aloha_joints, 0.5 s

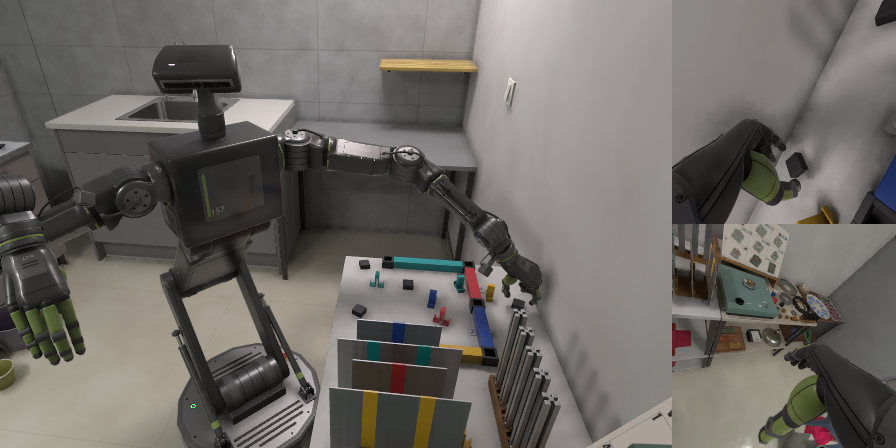R joints -1 77 41 123 83 -97 25, 357 -414 308, 0 0 -100, 100 0 0, 96, tips 15 -12 123, 21 106 124, 4 106 125, -13 107 122, -28 104 102. L joints 81 52 -107 51 65 -41 36, 604 563 35, -10 24 -97, -93 -38 0, 30, tips 15 -16 124, 15 -78 126, 6 -44 74, -10 -40 66, -22 -39 60. Torso joints 392. Base. Camera 1023 -381 793, -69 52 -50, 61 80 0
[1.418, 0.909, -1.861, 0.882, 1.131, -0.724, 0.632, 0.31, 0.015, -0.016, 0.124, 0.015, -0.078, 0.126, 0.006, -0.044, 0.074, -0.010, -0.040, 0.066, -0.022, -0.039, 0.060, -0.026, 1.348, 0.719, 2.150, 1.444, -1.695, 0.428, 1.00, 0.015, -0.012, 0.123, 0.021, 0.106, 0.124, 0.004, 0.106, 0.125, -0.013, 0.107, 0.122, -0.028, 0.104, 0.102, 0.392, 0.000, 0.000, 0.000]

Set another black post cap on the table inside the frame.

[1.405, 0.907, -1.860, 0.879, 1.125, -0.715, 0.640, 0.27, 0.015, -0.021, 0.124, 0.015, -0.072, 0.126, 0.006, -0.044, 0.074, -0.010, -0.040, 0.066, -0.021, -0.039, 0.059, -0.026, 1.349, 0.719, 2.149, 1.444, -1.694, 0.429, 1.00, 0.015, -0.012, 0.123, 0.021, 0.106, 0.124, 0.004, 0.106, 0.125, -0.013, 0.107, 0.122, -0.028, 0.104, 0.102, 0.392, 0.000, 0.000, 0.000]
